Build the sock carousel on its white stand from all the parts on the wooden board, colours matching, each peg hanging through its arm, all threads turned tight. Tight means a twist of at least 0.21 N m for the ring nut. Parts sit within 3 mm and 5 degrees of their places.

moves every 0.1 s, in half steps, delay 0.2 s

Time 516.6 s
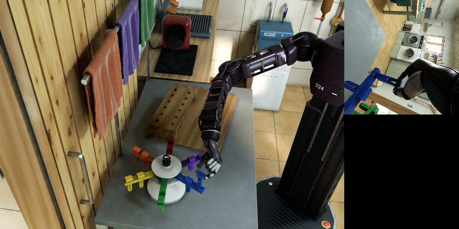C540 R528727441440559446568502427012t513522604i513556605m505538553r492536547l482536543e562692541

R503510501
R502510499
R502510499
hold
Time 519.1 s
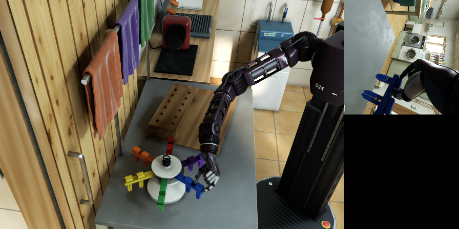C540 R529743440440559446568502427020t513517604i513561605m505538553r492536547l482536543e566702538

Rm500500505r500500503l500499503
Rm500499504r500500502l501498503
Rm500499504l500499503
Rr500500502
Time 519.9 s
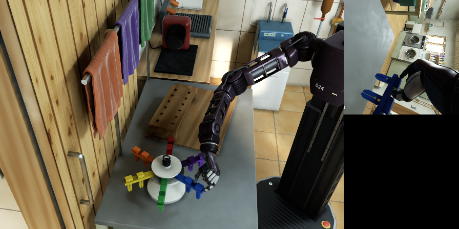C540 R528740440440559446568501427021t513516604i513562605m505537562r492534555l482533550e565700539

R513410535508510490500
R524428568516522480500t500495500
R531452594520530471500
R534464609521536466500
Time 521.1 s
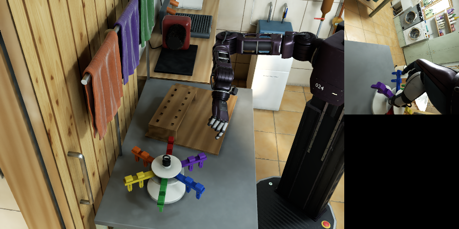C540 R542715486463592490526499403042t513502604i513576605m505537562r492534555l482533550e560676577

hold
R503500498
hold
hold
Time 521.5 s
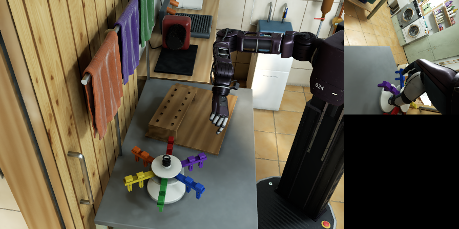C540 R542715488467594492523500403042t513502604i513576605m505537562r492534555l482533550e560676579

hold
hold
hold
hold
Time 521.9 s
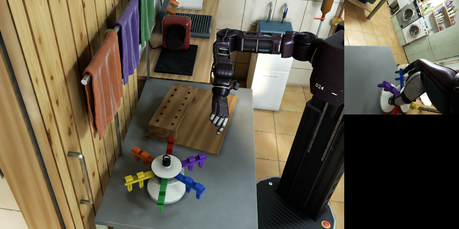C540 R543715488467594492523500403042t513502604i513576605m505537562r492534555l482533550e560676579

hold
hold
hold
hold
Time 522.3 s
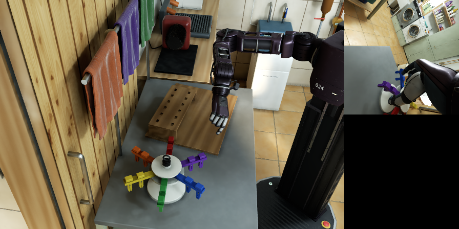C540 R543715488467594492523500403042t513502604i513576605m505537562r492534555l482533550e560676579

done
